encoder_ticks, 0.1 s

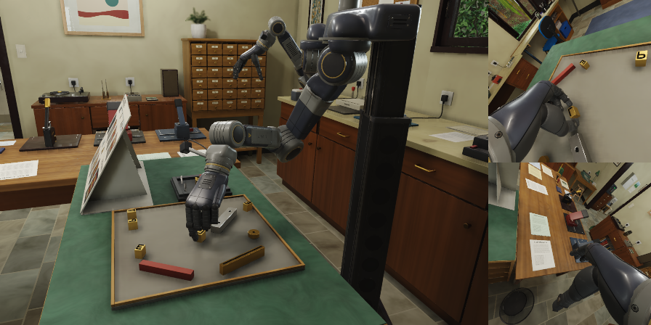R joints 93 72 -43 122 75 -108 27, 340 -401 312, 0 0 -100, 97 -26 0, 96, tips 15 -12 123, 21 106 124, 4 106 125, -13 107 122, -28 104 102. L joints -36 35 82 101 -46 -67 17, 420 438 33, 0 1 -100, -34 -94 -1, 17, tips 15 -24 124, 15 -69 126, 6 -43 74, -10 -40 66, -21 -39 60. Torso joints 582. Base. Camera 297 1156 446, 3 -95 -32, -100 -4 2
3101,2869,1558,3437,2901,823,2351,96,15,-12,123,21,106,124,4,106,125,-13,107,122,-28,104,102,1642,2443,2981,3195,1525,1281,2240,17,15,-24,124,15,-69,126,6,-43,74,-10,-40,66,-21,-39,60,582,0,0,2048

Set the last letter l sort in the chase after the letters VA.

3101,2869,1558,3437,2901,823,2351,96,15,-12,123,21,106,124,4,106,125,-13,107,122,-28,104,102,1642,2443,2981,3195,1525,1281,2240,10,15,-29,124,15,-63,126,6,-43,74,-10,-41,65,-21,-39,60,582,0,0,2048
